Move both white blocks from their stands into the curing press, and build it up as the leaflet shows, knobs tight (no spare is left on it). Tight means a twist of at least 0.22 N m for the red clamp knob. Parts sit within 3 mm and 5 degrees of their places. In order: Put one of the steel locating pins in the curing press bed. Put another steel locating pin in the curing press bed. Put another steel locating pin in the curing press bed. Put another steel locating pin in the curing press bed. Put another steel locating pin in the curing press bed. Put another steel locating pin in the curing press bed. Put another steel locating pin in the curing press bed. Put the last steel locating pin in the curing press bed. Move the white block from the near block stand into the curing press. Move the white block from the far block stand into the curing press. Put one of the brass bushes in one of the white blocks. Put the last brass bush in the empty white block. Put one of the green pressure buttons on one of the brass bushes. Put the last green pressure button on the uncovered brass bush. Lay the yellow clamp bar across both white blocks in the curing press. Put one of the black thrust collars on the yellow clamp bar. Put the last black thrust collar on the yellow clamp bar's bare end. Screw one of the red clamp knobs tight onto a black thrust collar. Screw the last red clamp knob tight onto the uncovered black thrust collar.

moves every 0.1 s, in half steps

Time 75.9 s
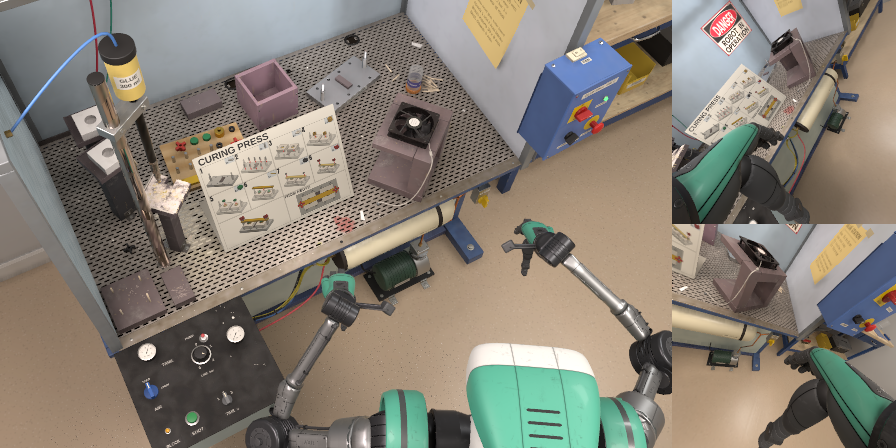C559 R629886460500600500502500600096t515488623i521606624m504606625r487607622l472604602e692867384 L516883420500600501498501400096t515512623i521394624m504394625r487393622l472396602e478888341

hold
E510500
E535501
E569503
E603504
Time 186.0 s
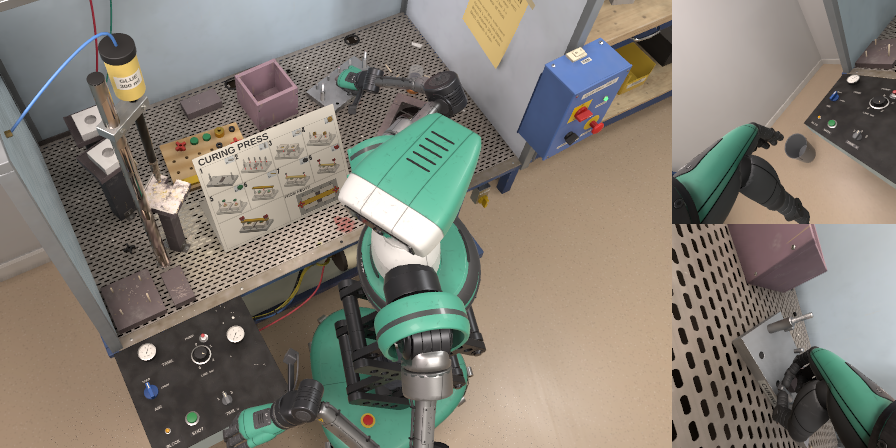C559 R524934631521591536416498553001t518534606i519555607m507545563r490542557l478542551e580842549 L470876342499600500598501518096t515512623i521394624m504394625r487393622l472396602e557880320

R498478501t499502499i500496499m500500501l501500500
R495478494498500501500t500502499m500500502r500500501l501499502
R493482475492502506500m500499503r500499502e503470497
R493486462486504511500r500499502e499454498
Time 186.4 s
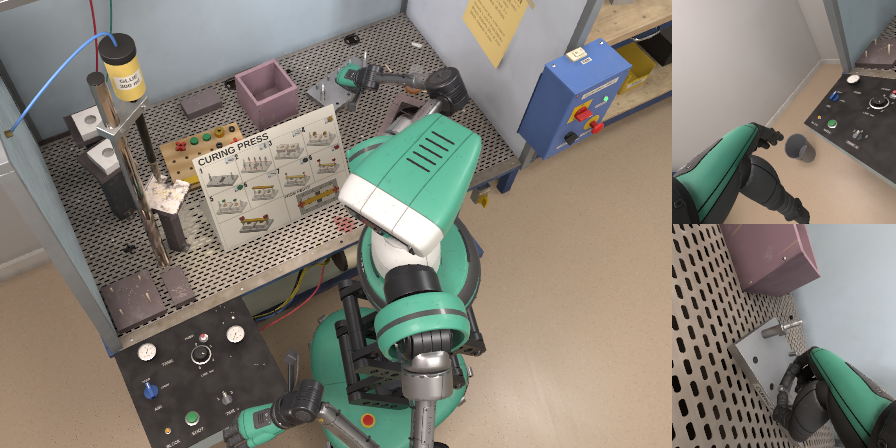C559 R523931630520591535416498554001t518534607i519555608m507545564r490542557l478541552e581837549 L470876342499600500598501518096t515512623i521394624m504394625r487393622l472396602e557880320

R492490468481506515500e473434511
R487492477478506518500i501496497r500500501l500500501e433410528
R486492489478506518500e388398539
R488496494480504516500i501497498e371414538
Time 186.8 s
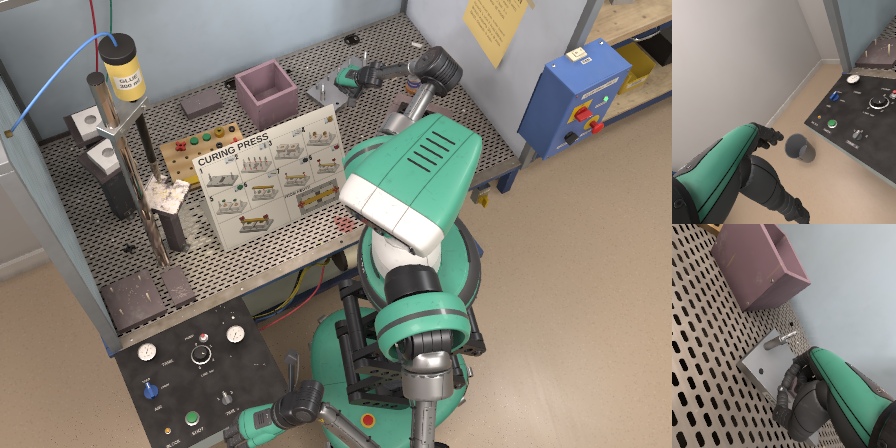C559 R521929624511597522418496557000t518534607i519554608m507544566r490542559l478541553e569821553 L470876342499600500598501518096t515512623i521394624m504394625r487393622l472396602e557879320

R492500496481504515500e382450529
R492500499480506516500e404478521
R491500505474508519500
R489502509469508522500
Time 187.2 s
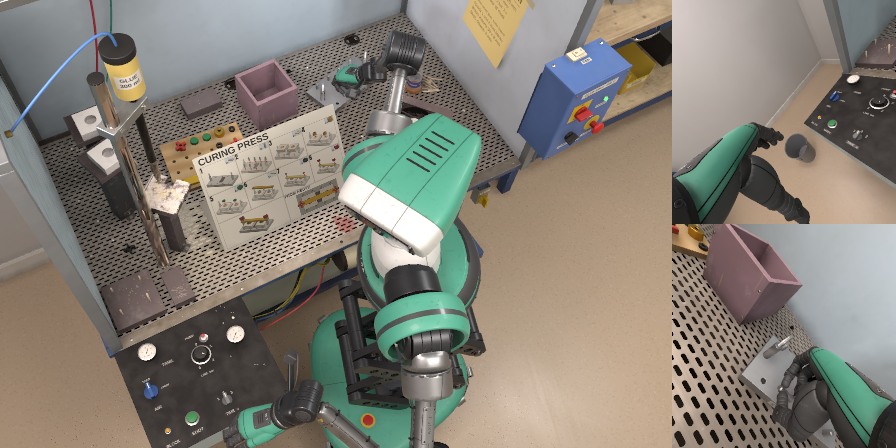C559 R519929623499600506421496562000t518534607i519554608m507544566r490542559l478541554e548815558 L470876342499600500598501518096t515512623i521394624m504394625r487393622l472396602e557879320

R487506516468508524500
R489508524469508525500
R492510535472508523500
R493510539478506518500
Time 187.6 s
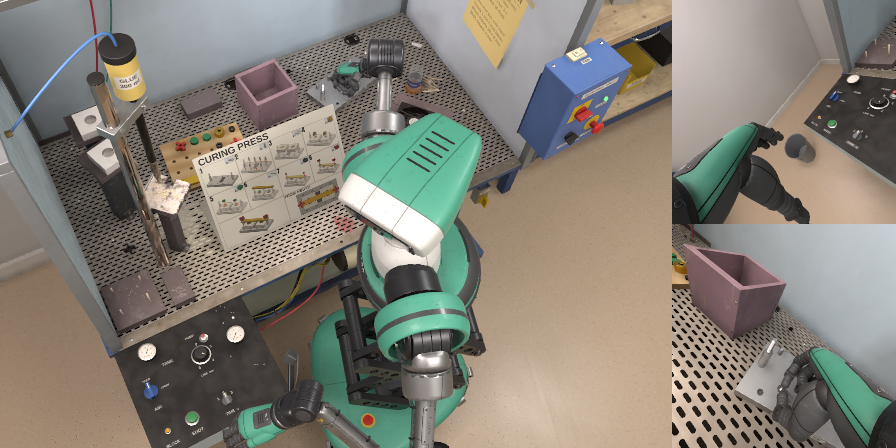C559 R516930626484598486425497566000t518534607i519554608m507544566r490542559l478541554e539826562 L470876342499600500598501518096t515512623i521394624m504394625r487393622l472396602e557880320

R492508535486504511500t500503498i501496497
R493504526t500504498m500500499r500500499l501500499
Ri501495497m500501498r500501498
R499500506l500501498e487510500
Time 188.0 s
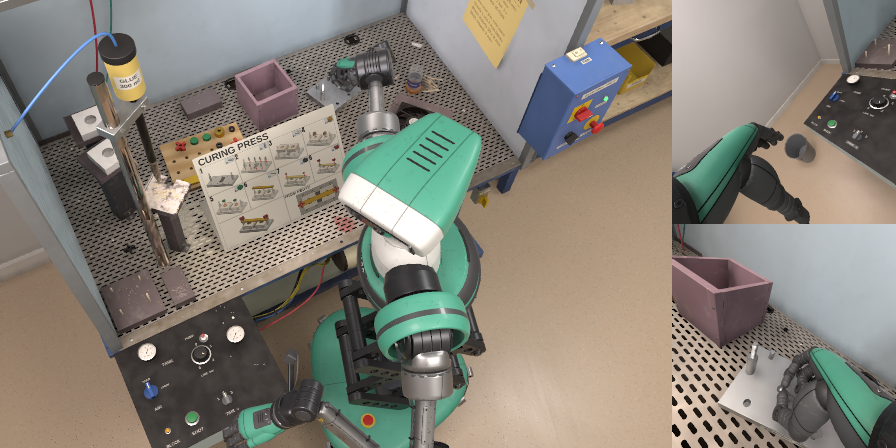C559 R514931632477595478427498568000t518534607i520554607m507544565r490542558l479541553e534836563 L470876342499600500598501518096t515512623i521394624m504394625r487393622l472396602e557880320

Rt500502499i500497498
Rm500500501l500500501
Rr500499501
Rm500499502
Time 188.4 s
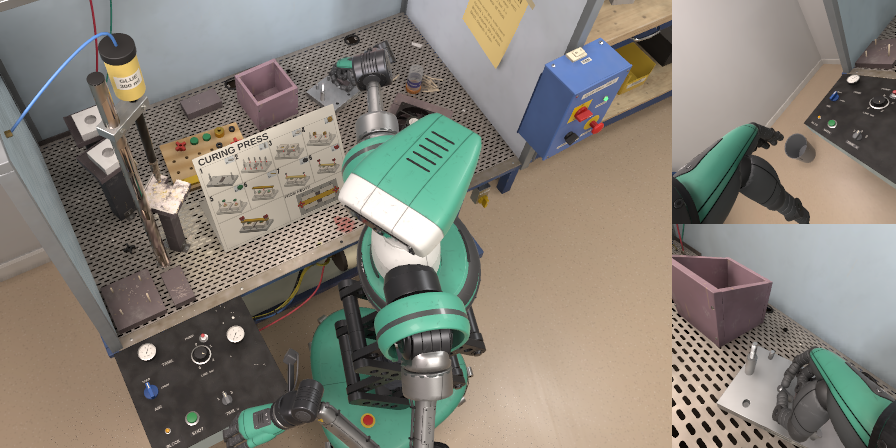C559 R514931632477595479427498568001t518534607i519555607m507545565r490542558l478541553e533837563 L470876342499600500598501518096t515512623i521394624m504394625r487393622l472396602e557880320

Rr500499502
R501500502494500505500t500501499m500499502l501499501
R501500504489500512500
R500506503486498514500r500500501
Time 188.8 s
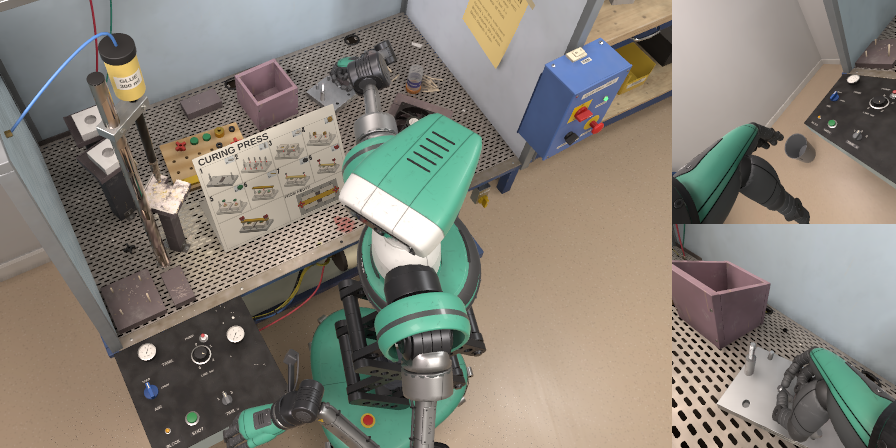C559 R514931633474593475427497568000t518534607i519555607m507544567r490541560l479540554e530843563 L470876342499600500598501518096t515512623i521394624m504394625r487393622l472396602e557880320

R504508499
R504508499l500500501
R504500502i500498499m500500501
R505498503r500500501
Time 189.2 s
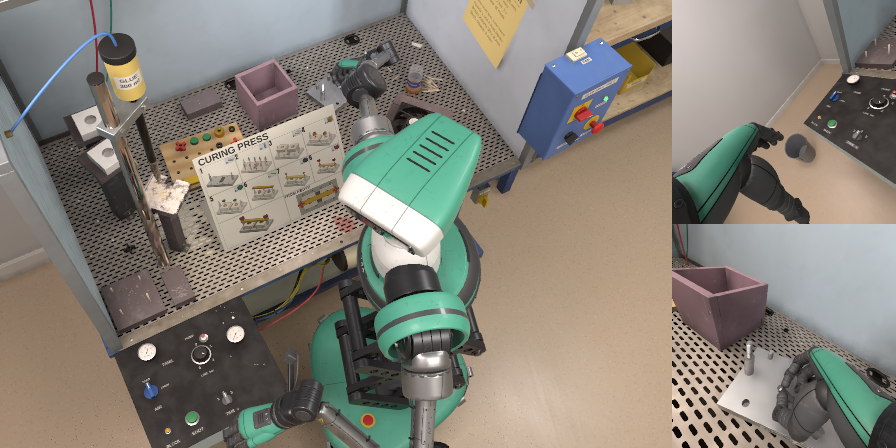C559 R515932633471591472427498568000t518534607i519555607m507543568r490541560l479540555e529851562 L470876342499600500598501518096t515512623i521394624m504394625r487393622l472396602e557880320

R505496506
R505498506m500500501l500500501
R508496507502500496500
R509496508505500493500r500500501
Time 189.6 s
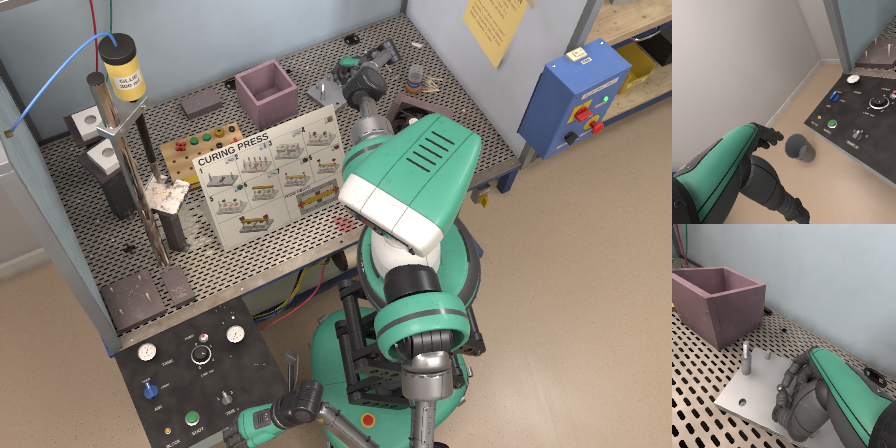C559 R516932634471591472427497568000t519534607i519555608m507543569r490541561l478540555e529853562 L470876342499600500598501518096t515512623i521394624m504394625r487393622l472396602e557880320

R510498510508500494500
R506500508508500494500t499502499i500499500
R506500508506500495500m499500501e503490503
R505500506505500496500t500503501i500498501m499500505r500499504l501499504e505492503
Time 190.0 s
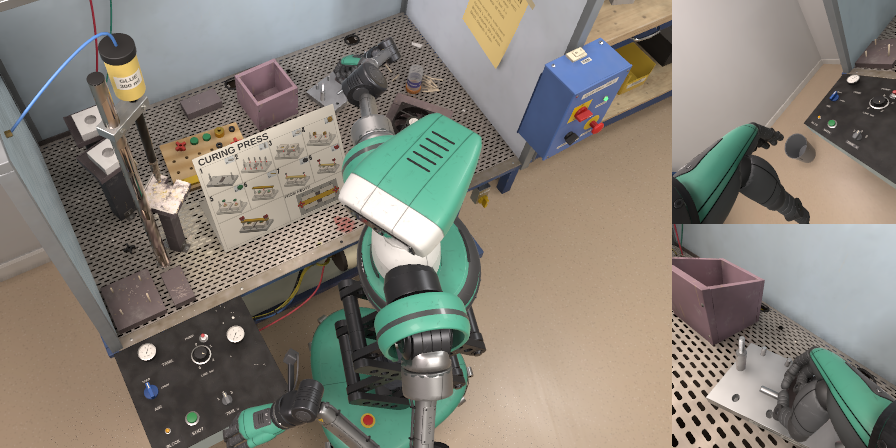C559 R518932636475594476427498568000t518536605i519553607m507543569r490541562l478540556e529850562 L470876342499600500598501518096t515512623i521394624m504394625r487393622l472396602e557880320

R505500506t500504501
Rt500504501
Rt500504500
R500496500t500500499
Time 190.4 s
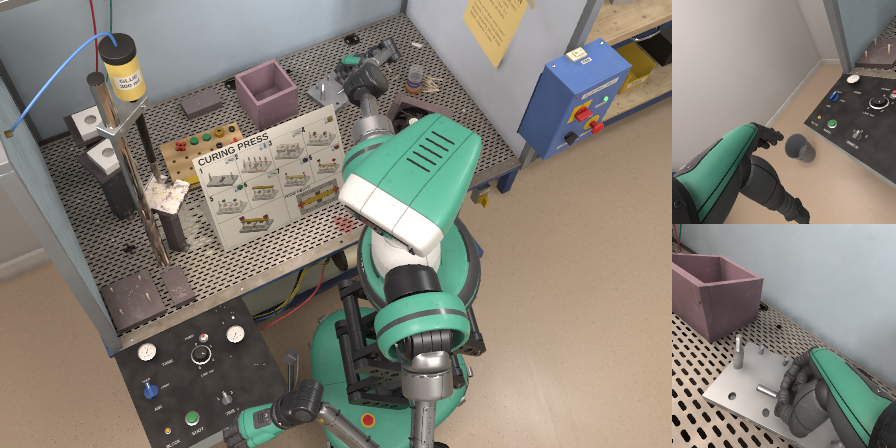C559 R519932636476594477427498568000t518540607i519552608m506543574r490540566l479539560e530850562 L470876342499600500598501518096t515512623i521394624m504394625r487393622l472396602e557880320

R500472500t500501499i500497499m500500499r500500499l500500499
R500448500m500500498r500500498l500500498
R500452500r500500497
Rm500501498l500501498
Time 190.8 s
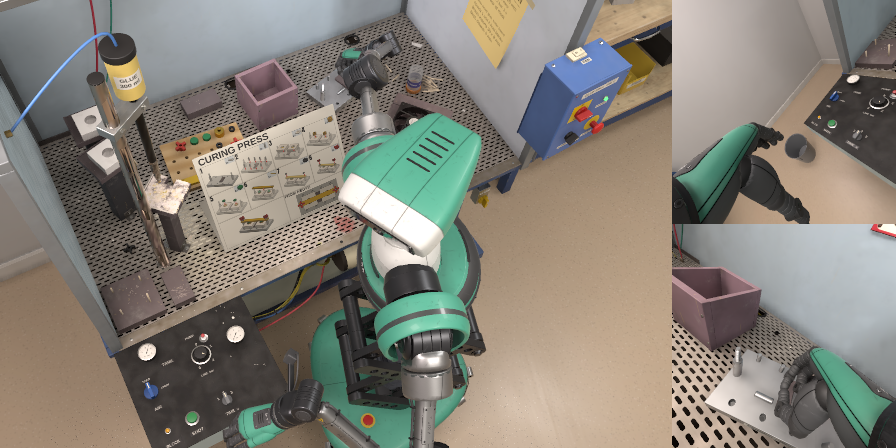C559 R519925637476594478427497568000t517539606i519551608m506543572r490540564l479539558e529842563 L470876342499600500598501518096t515512623i521394624m504394625r487393622l472396602e557880320

hold
Rm500500499
hold
Rt500501500i500500501
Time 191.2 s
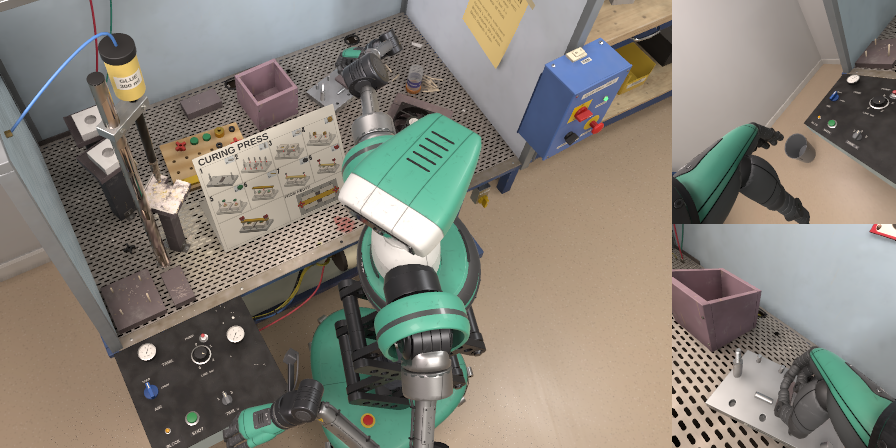C559 R519925637476594477427498568000t517539606i519551608m506544570r490540563l479540557e529842563 L470876342499600500598501518096t515512623i521394624m504394625r487393622l472396602e557880320

Rt501494508i498510510
Rt499478517i495530518m500500502r500500501
Rt498461517i495544514r500500502l500499501
Rt499458507i498538504m500500502l500500502
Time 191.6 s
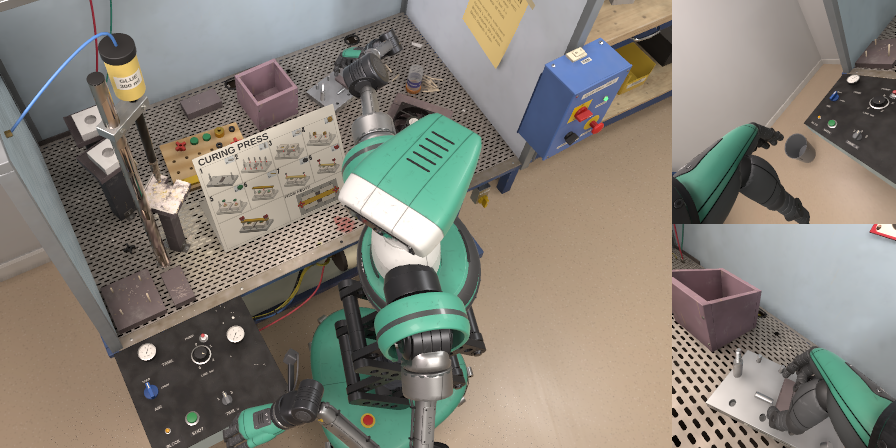C559 R519924637476594477427498568043t516509626i514589627m506543572r490540564l479539557e529842563 L470876342499600500598501518096t515512623i521394624m504394625r487393622l472396602e557880320

Rt500474500i501521498m500500503r500500502l500500502
Rt499487498i501511498m500500502
Rt499494499
Rt499497499l500499501
hold
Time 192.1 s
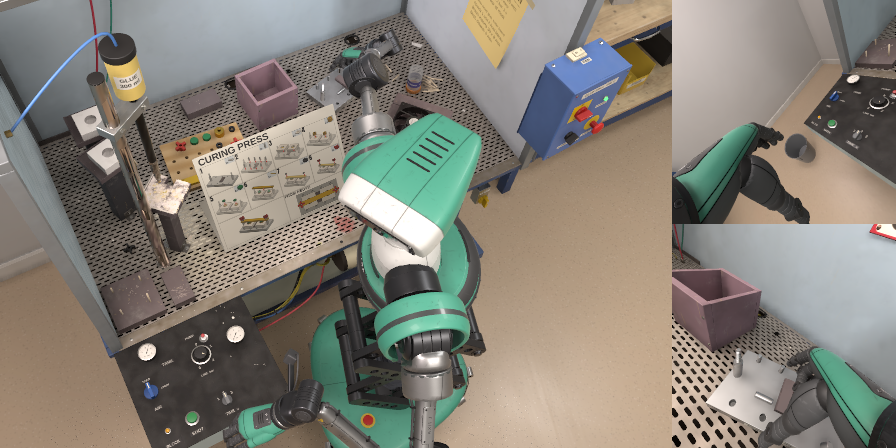C559 R519924636476594477427498568071t515488623i515605624m506543574r490540566l478539559e529842563 L470876342499600500598501518096t515512623i521394624m504394625r487393622l472396602e557880320

hold
hold
hold
R497494497511502491500t500504501i500495501e495446497
R494490489522502482500t500512502i500488502
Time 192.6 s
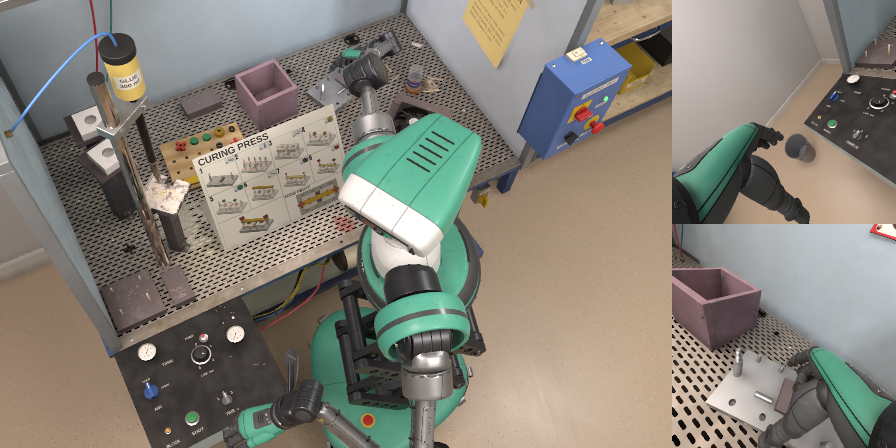C559 R519925637478595480427498568070t515489623i515604624m506543574r490540566l478539560e529839563 L470876342499600500598501518096t515512623i521394624m504394625r487393622l472396602e557880320

R486490483527500476500t500517501i500484501
R486498480528500475500t500514500i500487500
R488502482530500473500t499511500i500489500
R489506483528500475500t499511500i500488500
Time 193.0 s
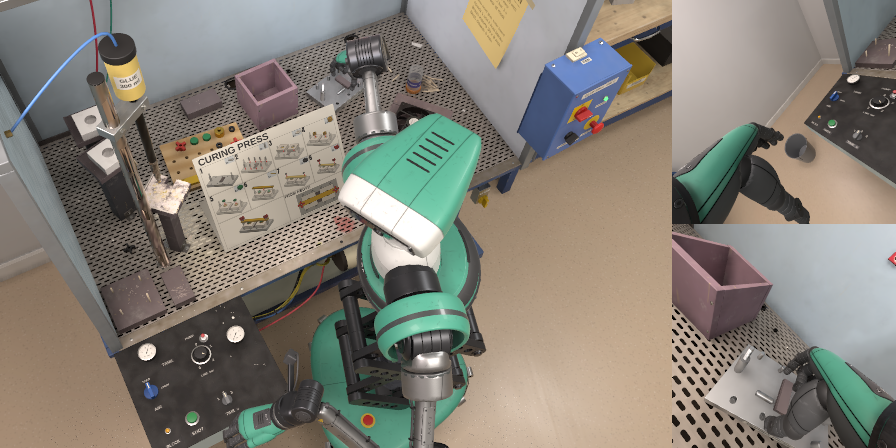C559 R517924634494600500427496568043t515507624i515586625m506543574r490540566l478539560e528820560 L470876342499600500598501518096t515512623i521394624m504394625r487393622l472396602e557880320

R490508485528502475500t500515500i500487500
R490510485528502475500i500488500e506464488
R489510483528502475500t500509500i500488500e491474489
R489514483527500473500t500508500i500490500e460488489
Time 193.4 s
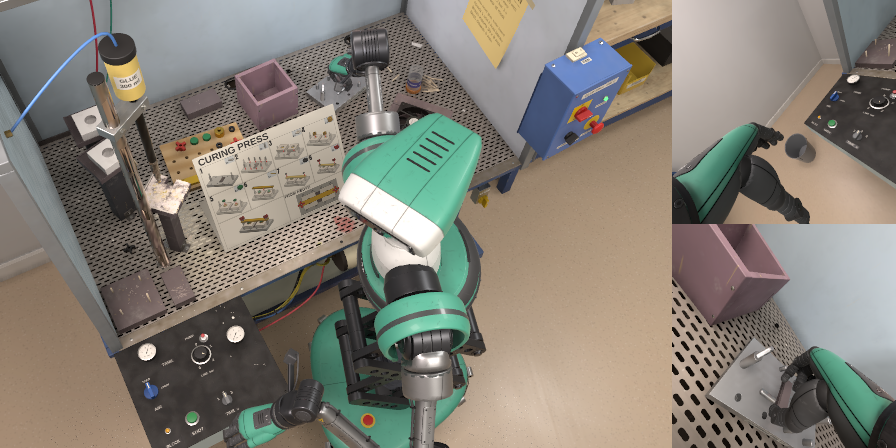C559 R515926631512597519427495569021t515521624i515570625m506543574r490540566l478539560e529812558 L470876342499600500598501518096t515512623i521394624m504394625r487393622l472396602e557879320

R490518485525500474500t500509500i500495500e437502489
R493520488522500480500t501500500i500497500e433512490
R497514493514500489500t500501499i500496499m500500498r500500499l501500498e459510494
R500506497506500495500t500503500i500498500m500501500r500500501l501500500
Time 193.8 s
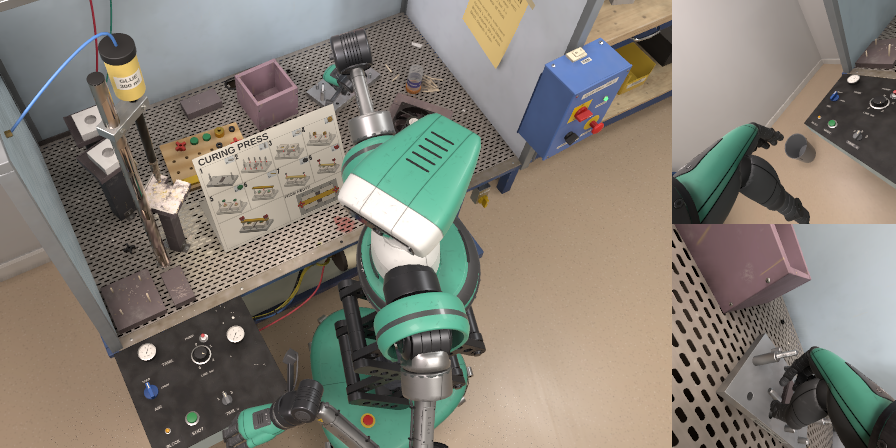C559 R514929629525591533427496568013t515526624i515564625m506543574r490540565l478539559e518813556 L470876342499600500598501518096t515512623i521394624m504394625r487393622l472396602e557880320

R501500502t500504500i500498500m500500499r499500500l500500499
Rt500502500i500499500m500500499r500500499l500501499
Ri500499500m500500501r500500501l500500501
Rt500501500i500501500r500500501l500500501
